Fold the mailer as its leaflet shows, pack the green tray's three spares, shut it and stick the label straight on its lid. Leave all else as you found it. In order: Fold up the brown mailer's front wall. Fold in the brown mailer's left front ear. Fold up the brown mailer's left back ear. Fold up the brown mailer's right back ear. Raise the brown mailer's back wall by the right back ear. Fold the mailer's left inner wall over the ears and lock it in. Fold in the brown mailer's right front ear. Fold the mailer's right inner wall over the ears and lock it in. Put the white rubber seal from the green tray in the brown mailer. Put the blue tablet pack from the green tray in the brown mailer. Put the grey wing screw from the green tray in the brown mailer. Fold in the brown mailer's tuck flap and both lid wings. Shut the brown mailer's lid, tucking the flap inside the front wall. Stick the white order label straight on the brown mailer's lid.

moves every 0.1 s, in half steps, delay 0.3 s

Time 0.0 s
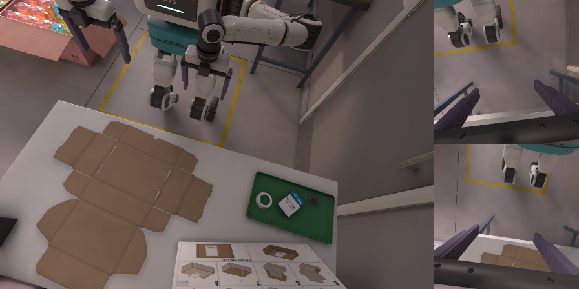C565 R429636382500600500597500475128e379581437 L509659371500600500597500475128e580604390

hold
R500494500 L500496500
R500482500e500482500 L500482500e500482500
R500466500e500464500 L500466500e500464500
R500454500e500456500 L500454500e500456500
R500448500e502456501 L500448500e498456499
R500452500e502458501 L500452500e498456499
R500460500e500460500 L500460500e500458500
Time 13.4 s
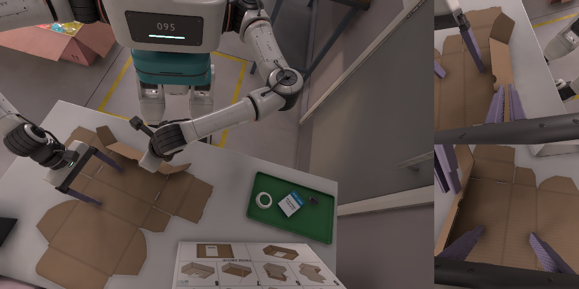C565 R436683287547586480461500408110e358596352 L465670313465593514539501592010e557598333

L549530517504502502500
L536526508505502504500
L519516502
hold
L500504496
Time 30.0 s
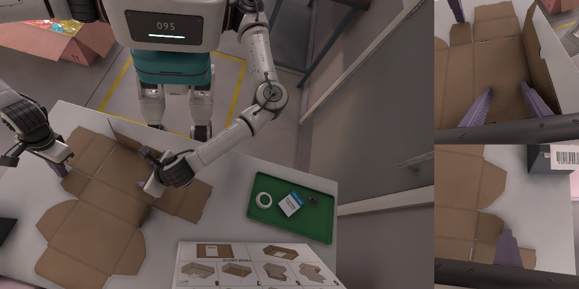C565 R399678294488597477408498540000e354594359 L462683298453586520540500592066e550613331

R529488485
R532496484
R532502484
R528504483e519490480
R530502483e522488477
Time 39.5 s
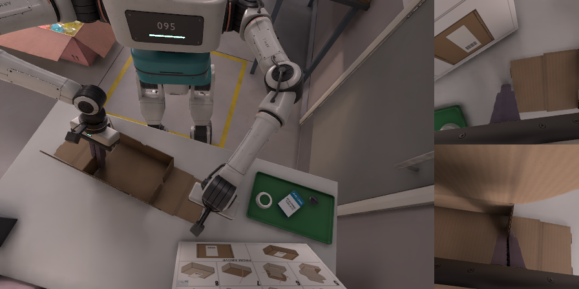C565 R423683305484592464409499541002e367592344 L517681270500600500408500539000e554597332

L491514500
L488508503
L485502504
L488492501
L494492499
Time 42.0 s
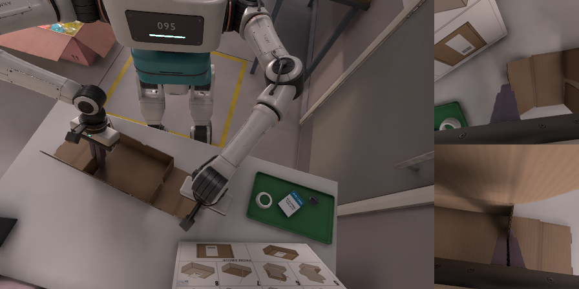C565 R423683305484592464409499541002e367592344 L510673273497600501408497540000e553593333

L456488519513496569500e577542519
L461470517513492570520
L460468518514492562500
L460474523516496550540
L458482531519504534540
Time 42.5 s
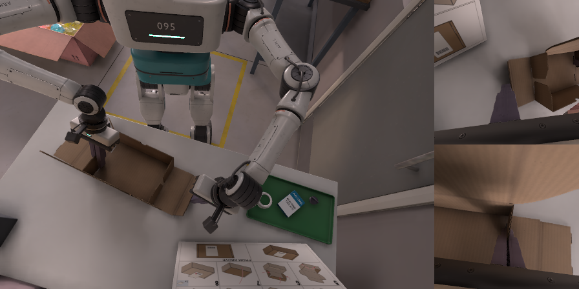C565 R423683305484592464409499540002e367592344 L500667278445583510424445534000e569601337

L459492538523510522540
L454504540521514517539
L448512539517512515500
L442512541513510511500
L442512541509508504500
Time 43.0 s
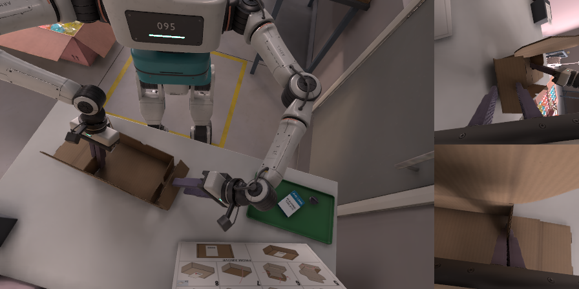C565 R423683305484592464408500540002e367592344 L490663287426563524442423526064e570611338

L457506526505504498500
L475498510499500493497
L486504502488496483500
L489514499477490473494
L493522497469484467500
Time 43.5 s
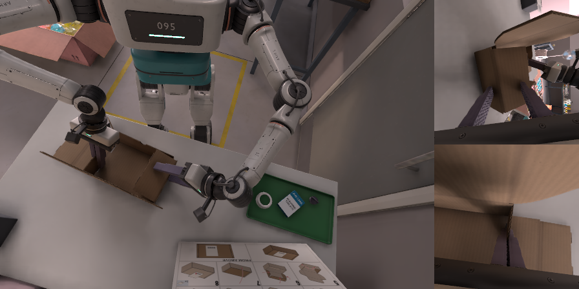C565 R423683305484592464408500540002e367592344 L478664296427561531444421525064e568613336

L495524496464482465497
L497524496461484466500e498412508
L496526498458486467496
L496526498457488466500
L497526496459490465496
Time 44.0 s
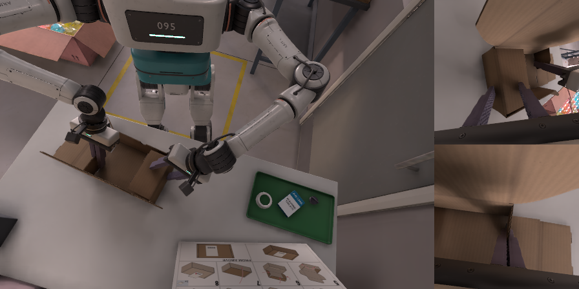C565 R423683305484592464408500540002e367592344 L476668296445583500422448535055e572595339

L500526496466494464500
L503530495474498465497
L503534493484498474496
L502540492493498483495e462514486
L503542493498500490500
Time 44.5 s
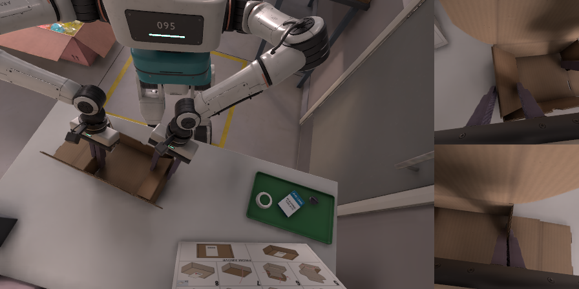C565 R423683305484592464408500540002e367592344 L476674297475590465409490541045e552571340

L503538495500500496460
L504526495
L496516500e507516495
L489514504e512524493
L496514500e517524493
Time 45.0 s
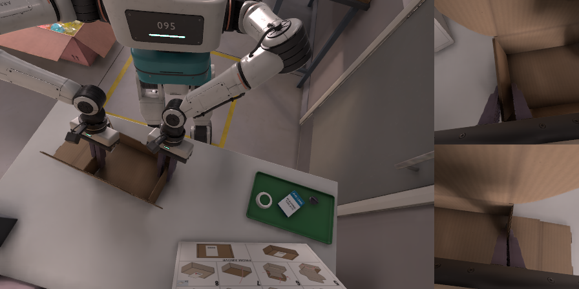C565 R423683305484592464408499540002e367592344 L480681295484590460408501539009e547574338

L498514499e509516495
L499514497e504510497
Le504508497
hold
hold
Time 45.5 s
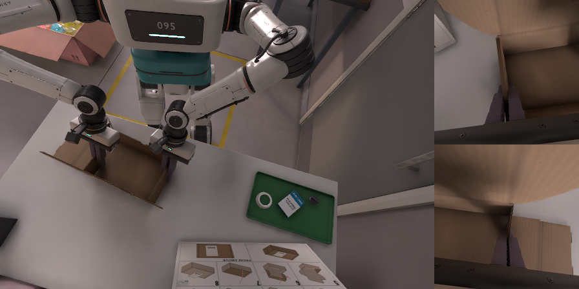C565 R423683305484592464408500540002e367592344 L480681295483590460408501539008e550577337

hold
R496522498505498503532 L499514497503504499508
R499508497
R499504497
R499500497
R501480498 L500512500503500499508
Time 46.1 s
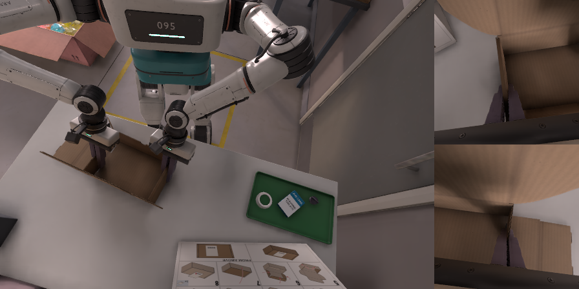C565 R423683305484592464408500540002e367592344 L480681295483590460408501539008e550577337

R500454500
R500424500e492458521 L500510500502502501500
R503406499501500498497e492454525
R524420492498502486500e486472524 L500508500
R544450483496506471500e484492519
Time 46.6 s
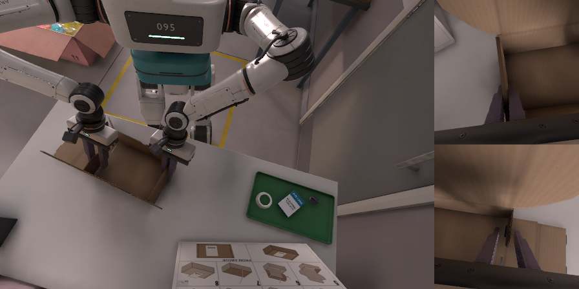C565 R423675305483593466408498539034e366586347 L480682295483590461408501540009e551578337

R565476476491508458500
R581492470489510450500
R585498470488510447497
R585498468487510445500
R585496468487508445497e484538506
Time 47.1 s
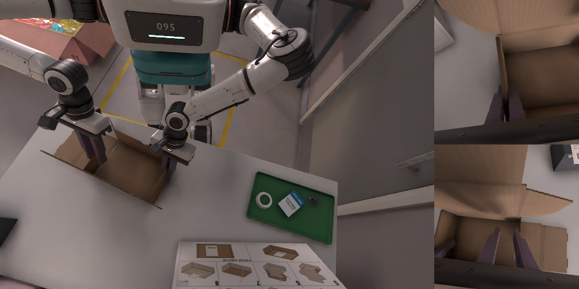C565 R435659301505592462412522543031e362586352 L480682295483590461409500541009e551577337

R584494469487508445500e494538499
R584492469487510445497
R584494469488510447500
R585506466490506460497
R583518467494504475500
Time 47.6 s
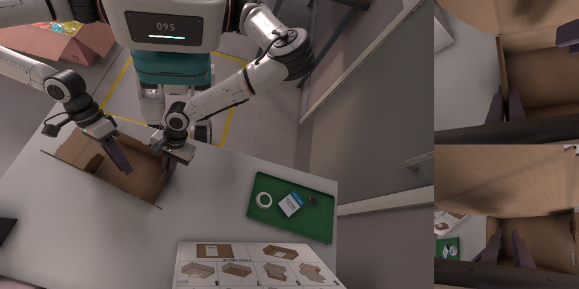C565 R458658292544574449440566545022e359596351 L480682295483590461409500541009e550577337

R554524480497502488497
R519524493e511538492
R500522500499500497497e498532504
R497526501500500500500e497532505
R496536500501500503497e500534504 L500510500
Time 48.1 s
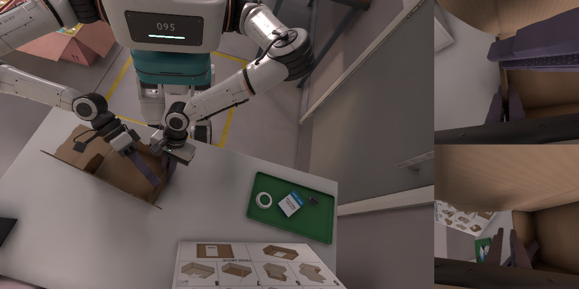C565 R477660285559557443461582543016e366610344 L480682295483590461409500541009e550577337

R496552500e503538504 L500512500
R494562499505502504497e502544505
R491574500506502505500e501544507
R492574498e505540504
R492580498e508526497 L499510502501500498510
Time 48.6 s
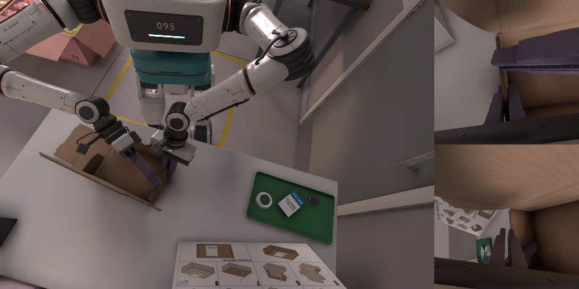C565 R476663286561554442464584540000e364618346 L480682294482590461409500541009e551578337

R492580498e512518493 L499510502503500499508
R501504494502500501500e501496498 L500504496502500501500
Re501498498
hold
L501500498
